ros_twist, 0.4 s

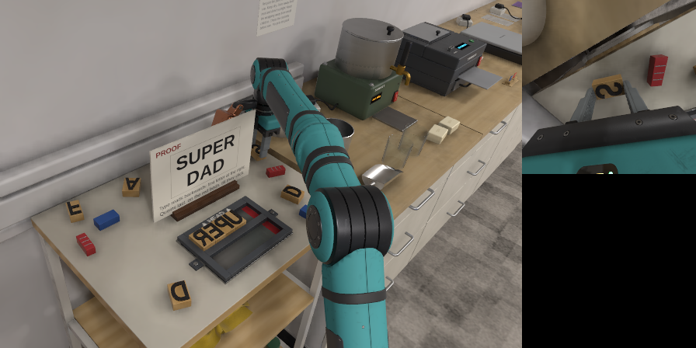R 869 -472 37, 1 4 -100, -99 17 0, 50. Camera 149 295 759, 53 -59 -61, -68 -73 11

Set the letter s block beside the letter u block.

twist: {linear: {x: -0.045, y: 0.016, z: 0.225}, angular: {x: 0.00, y: 0.00, z: -0.48}}
gripper: {position: 0.040}
